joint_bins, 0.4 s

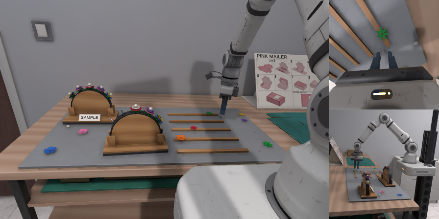R joints 8 44 101 0 35 -70, 603 -76 44, 0 0 -100, 88 -47 0, 21. Torso joints 538. Base. Camera -102 277 367, 91 -12 -41, -10 -99 5

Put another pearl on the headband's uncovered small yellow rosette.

128 134 128 128 122 128 49 128 128 128 128
